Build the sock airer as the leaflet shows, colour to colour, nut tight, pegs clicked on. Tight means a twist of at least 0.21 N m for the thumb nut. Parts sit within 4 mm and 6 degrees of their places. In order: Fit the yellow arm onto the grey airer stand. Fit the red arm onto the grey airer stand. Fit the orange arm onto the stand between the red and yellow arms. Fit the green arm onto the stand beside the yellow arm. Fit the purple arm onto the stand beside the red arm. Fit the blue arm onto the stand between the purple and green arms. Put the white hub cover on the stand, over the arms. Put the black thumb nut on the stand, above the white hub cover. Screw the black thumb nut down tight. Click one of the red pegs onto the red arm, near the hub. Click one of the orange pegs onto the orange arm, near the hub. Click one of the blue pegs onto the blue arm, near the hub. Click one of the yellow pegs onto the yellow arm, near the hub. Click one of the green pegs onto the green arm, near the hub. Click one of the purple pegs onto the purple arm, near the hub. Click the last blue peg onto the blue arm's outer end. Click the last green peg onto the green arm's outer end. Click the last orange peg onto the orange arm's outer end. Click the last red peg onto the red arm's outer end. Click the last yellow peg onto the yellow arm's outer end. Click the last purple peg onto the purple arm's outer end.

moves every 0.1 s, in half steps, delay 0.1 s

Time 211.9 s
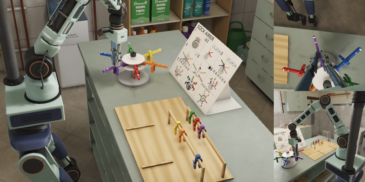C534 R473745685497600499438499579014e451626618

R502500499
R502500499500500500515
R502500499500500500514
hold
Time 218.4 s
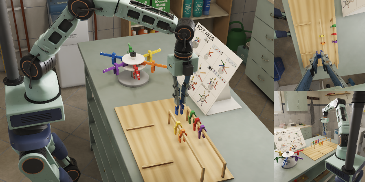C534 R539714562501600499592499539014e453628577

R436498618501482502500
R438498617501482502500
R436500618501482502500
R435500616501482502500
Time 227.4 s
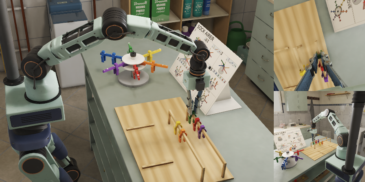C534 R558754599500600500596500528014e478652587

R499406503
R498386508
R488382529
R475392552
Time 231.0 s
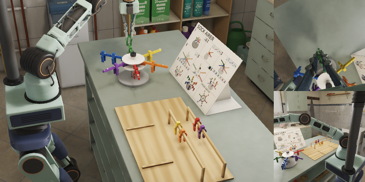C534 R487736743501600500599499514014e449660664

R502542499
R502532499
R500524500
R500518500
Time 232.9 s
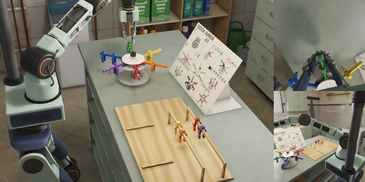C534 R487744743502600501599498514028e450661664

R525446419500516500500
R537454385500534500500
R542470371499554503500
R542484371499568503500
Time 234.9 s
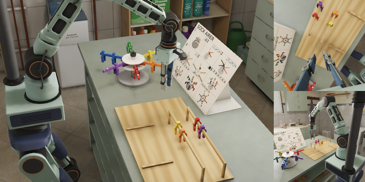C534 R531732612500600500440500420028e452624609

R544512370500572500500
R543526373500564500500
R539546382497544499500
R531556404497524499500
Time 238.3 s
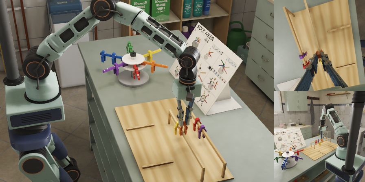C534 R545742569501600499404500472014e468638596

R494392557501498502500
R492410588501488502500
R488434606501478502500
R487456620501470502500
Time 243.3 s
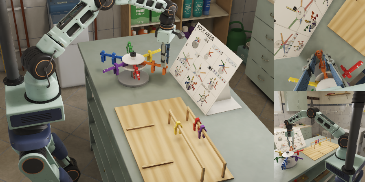C534 R532745686500600501463501407028e462647641

R513462464500502500500
R524458426500508500500
R532466395498518501500
R535478379499530503500
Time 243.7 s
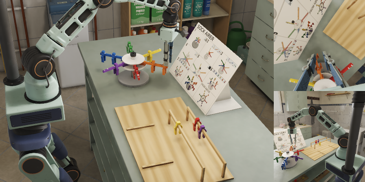C534 R536737675500600501459501409028e461643636

R537488374500538500500
R536494377500540500500
R537496374498542501500
R540498375498542501500
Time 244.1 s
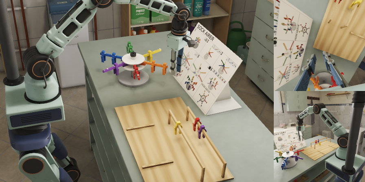C534 R544735647500600501435501424028e463638626

R539500373498542501500
R539502373500542500500
R538506376500540500500
R537510378498540501500
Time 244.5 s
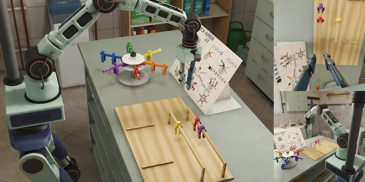C534 R551735623500600501417500445028e468640616

R537518378497538499500
R535532382499528498500
R529544396499516498500
R520550435500508500500
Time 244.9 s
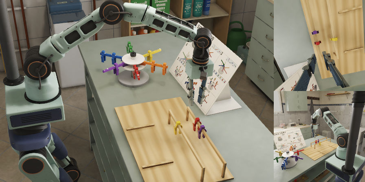C534 R560740593500600501405500470028e475647606

R510546468
R504526491
hold
hold
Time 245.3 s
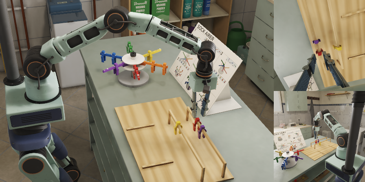C534 R562747587499600501404500472028e480653601

R500500500
R500504500
R498516501497500499500
R496528502497502499500
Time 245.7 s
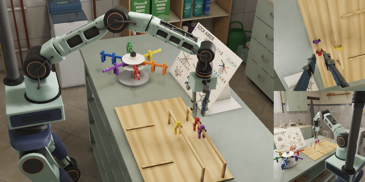C534 R562748587500600500404500472028e479653601

R498532501
R499526498
R499514498
hold
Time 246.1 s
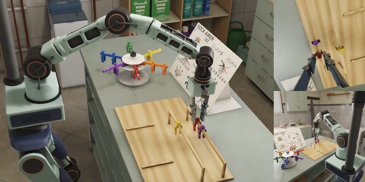C534 R562754587500600499404500473028e480655602

R500500500
R500500500499500498472
hold
R501498502500500500500
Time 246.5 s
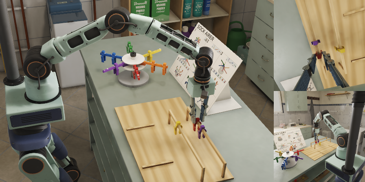C534 R562754587501600499404500473024e480655602

hold
hold
R500500500
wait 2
R500472500
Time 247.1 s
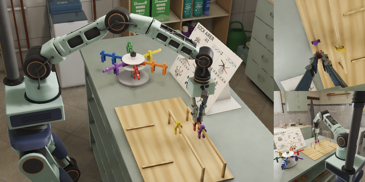C534 R562754587500600499404500473014e480655602

R500440500
R497406504
R490390512
R472388533
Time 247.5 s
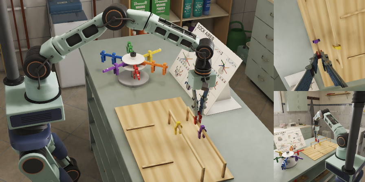C534 R561743587501600499404501473014e477650602

R451404558
R433432579499502503500
R423454589499504503500
R417472596501506502500
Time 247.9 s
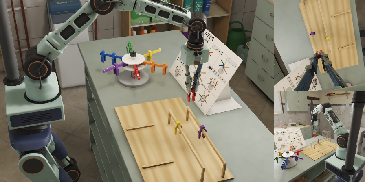C534 R552722599501600499404501473014e465636608

R415484600501508502500
R417494599501506502500
R415498600501506502500
R414500598501506502500
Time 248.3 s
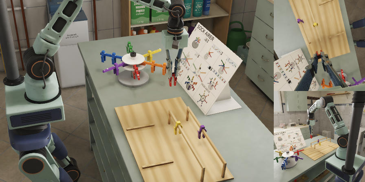C534 R534718620501600500402501478014e449624615

R416502597502506504500
R417508599502506504500
R417516596499506503500
R421528590
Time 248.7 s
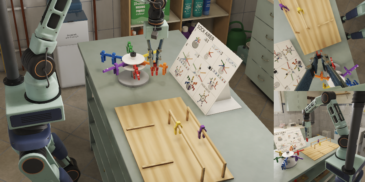C534 R515718641500600500401501483014e436618619

R429540583501504502500
R452546555
R476544527
R491526509
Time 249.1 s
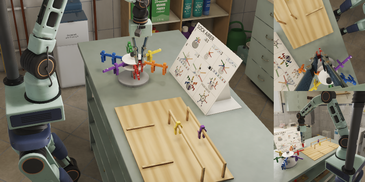C534 R500726659500600499401500486014e431617624

R499508503
R500500500
hold
R500504500
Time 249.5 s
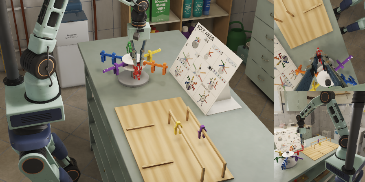C534 R499730660500600500401500486014e431618625

R503520501500496500500
R504538500501494502500
R504548500
R502550499
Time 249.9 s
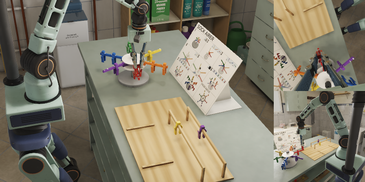C534 R500734660499600500401499483014e434619626

R500540500
R500530500
R499524498
R500518500
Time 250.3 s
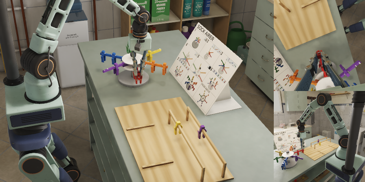C534 R500743660499600501401499483014e437622629

R500508500
hold
R501504497
hold
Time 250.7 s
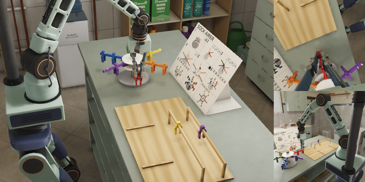C534 R500745660499600501401499483014e438622630

R500500500
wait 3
R500500500500500500515
R500500500500500500514
hold
hold
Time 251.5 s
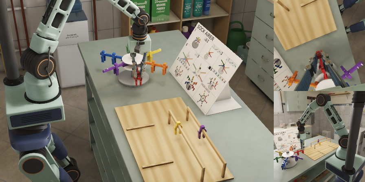C534 R500745660499600500401499483022e438622630

R502498499
R506484490
R513466477
R528458447497500499500
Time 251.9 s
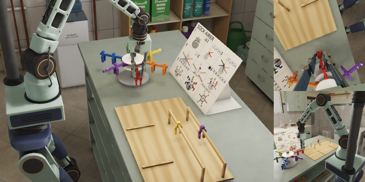C534 R501744659499600500401499483028e438622629

R544462416495498498500
R555474398488496499500
R558484392483494498500
R560492391479494495500
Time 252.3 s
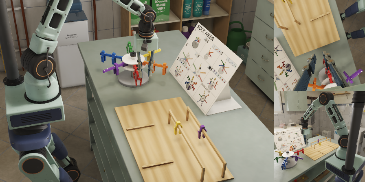C534 R509736643500600496402499482028e438620623

R560496387479494495500
R559502389479494495500
R561504388478492493500
R559508389480492492500
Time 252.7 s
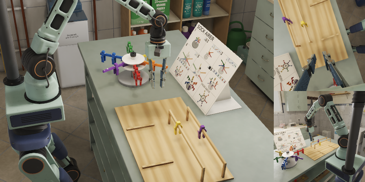C534 R521735621503599483402499478028e445623622

R559514389480494492500
R556528397486496494500
R550542410491496496500
R537548433
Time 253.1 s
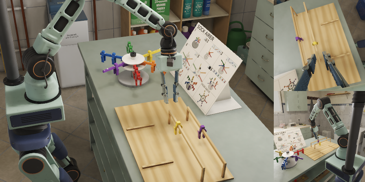C534 R533737597508595470404499473028e453628620

R520548465
R506532490499500498500
hold
R500500500
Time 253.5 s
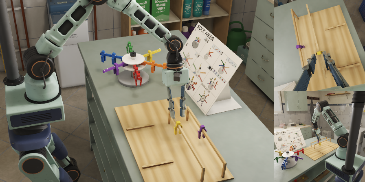C534 R540747585509594467404499472028e461634618

hold
hold
R503510496
R505524493499498498500
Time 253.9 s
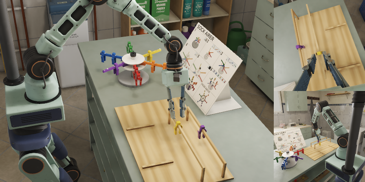C534 R540748585509594467404500472028e461634619

R504530491
R502526492
R502516495
hold
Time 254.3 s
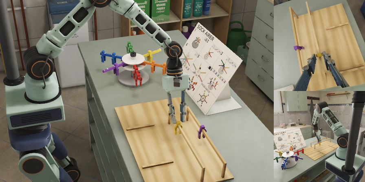C534 R541753583510594467404500471028e464636619

hold
R500500500500500500472
hold
hold
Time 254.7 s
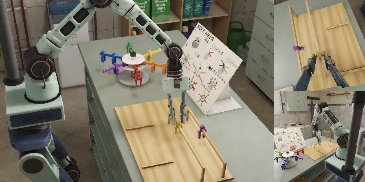C534 R541754583510594467404500471027e464637619

hold
hold
hold
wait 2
R500470500
